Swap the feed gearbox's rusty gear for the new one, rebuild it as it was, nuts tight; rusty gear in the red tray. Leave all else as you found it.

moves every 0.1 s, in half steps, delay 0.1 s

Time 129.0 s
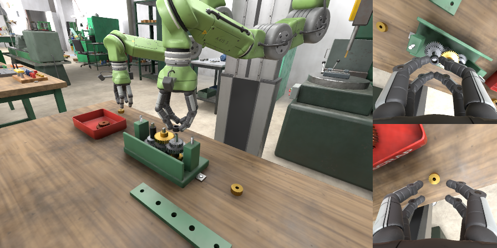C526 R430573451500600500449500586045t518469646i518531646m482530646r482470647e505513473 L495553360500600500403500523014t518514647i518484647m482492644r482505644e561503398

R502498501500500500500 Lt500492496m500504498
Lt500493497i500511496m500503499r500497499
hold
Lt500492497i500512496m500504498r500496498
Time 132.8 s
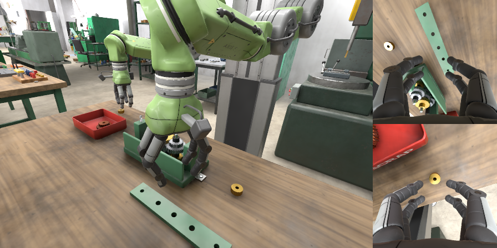C526 R431573451500600500449500586045t518469646i518531646m482530646r482470647e505513473 L496562316500600501414501449048t518532647i518468647m482468646r482532647e549497371

L502570479497458501500
L501550492497456501500
L501526498497460501500
L501510503499476502500
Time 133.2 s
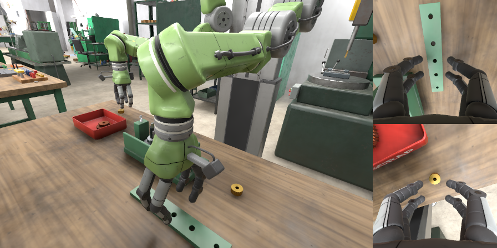C526 R431573451500600500449500586045t518469646i518531646m482530646r482470647e505513473 L496573312500600500435500424048t518532647i518468647m482468646r482532647e548499369

hold
hold
hold
L502520501500498500500
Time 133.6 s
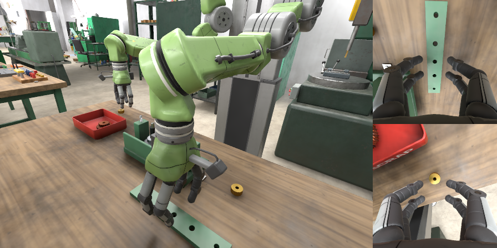C526 R431573451500600500449500586045t518469646i518531646m482530646r482470647e505513473 L496573313500600500438500422048t518532647i518468647m482468646r482532647e548499369

L504540501498494499500
L503540503
L501528503499498502500
L502514501
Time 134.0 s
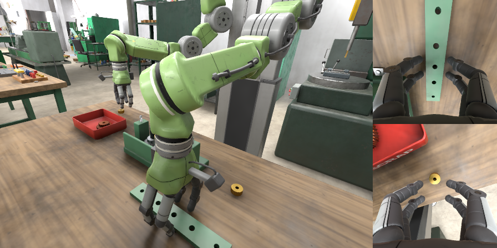C526 R431573451500600500449500586045t518469646i518531646m482530646r482470647e505513473 L495581313500600500440500420049t518532647i518467647m482468646r482532647e547500368

Li500501500
hold
hold
L504504501t500496500i500503500m500502500r500497500
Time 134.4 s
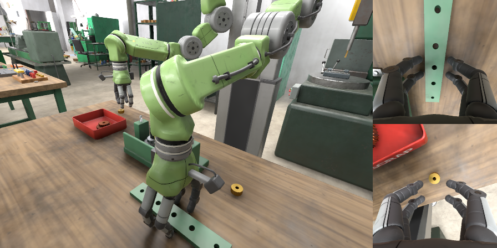C526 R431573451500600500449500586045t518469646i518531646m482530646r482470647e505513473 L495581312500600500440500420049t518532647i518467646m482468646r482532647e547499367

L504502501t500494500i500509500m500505500r500495500
Lt500494500i500511500
Lt500494500i500505500m500505500r500495500
L505500504i500501500m500499500r500495500
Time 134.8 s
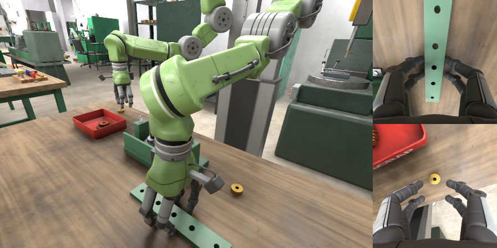C526 R431573451500600500449500586045t518469646i518531646m482530646r482470647e505513473 L495581312500600500440500420038t518526647i518472647m482471647r482528647e547499367

L503496503t500499499i500499500m500499500r500495500
L504492501t500490497i500512497m500512497r500489497
L504484501t500482493i500525491m500525492r500478492
L504460501t500475490i500535485m500534486r500470486
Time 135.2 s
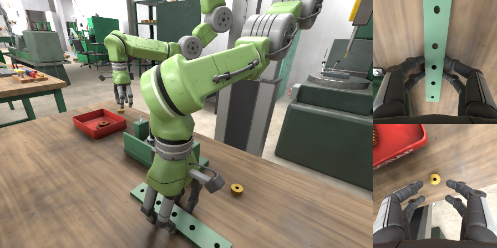C526 R431573451500600500449500586045t518469646i518531646m482530646r482470647e505513473 L496580313500600500440500420034t518524646i518474646m482473646r482523646e547500368

L501436503t500477491i500532487m500531488r500472488
L499424513t500512505i500489505m500490505r500512505
L498420523501502498500
L498438527
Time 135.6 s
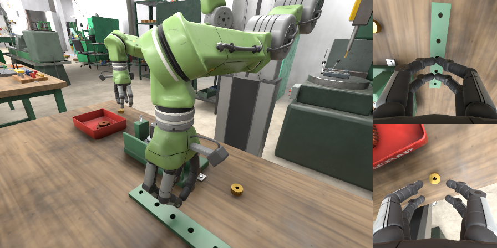C526 R431573451500600500449500586045t518469646i518531646m482530646r482470647e505513473 L495565315500600499440499420017t518518645i518485644m482484645r482516645e549500371

L500472517
Li500497501
L500498500
L502498501
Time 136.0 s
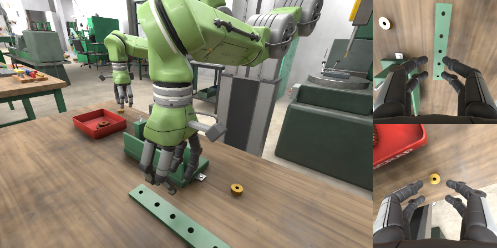C526 R431573451500600500449500586045t518469646i518531646m482530646r482470647e505513473 L495561317500600500439500420028t518522647i518478647m482478647r482522647e549499372

hold
Lt500501500i500499500m500499500r500501500
L502510494t500507500i500494500m500493500r500507500
L502526484500502500500t500510500i500490500m500490500r500510500
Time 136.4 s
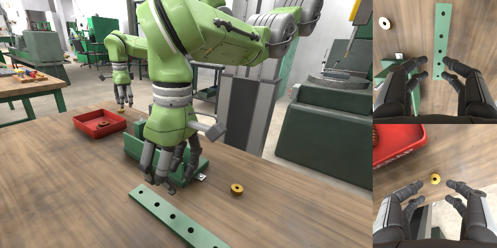C526 R431573451500600500449500586045t518469646i518531646m482530646r482470647e505513473 L495562316500600500439500420032t518524647i518476647m482476647r482524647e549499372

L504544478
L505558476499502502500m500495500
L505564482499502502500
L503560493
